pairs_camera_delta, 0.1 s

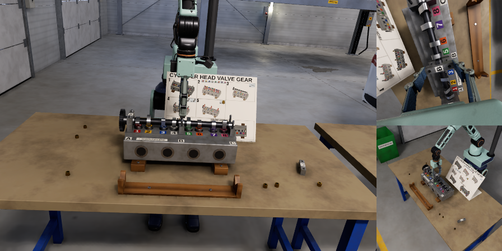R -20 -69 1094, -7 91 40, 4 40 -92, 79. Base. Camera 1387, 7 -92 -39

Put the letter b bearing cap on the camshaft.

position x=+0 y=+5 z=+2 grip=-24 | base forward=+0 left=+0 turn_left=+0.0
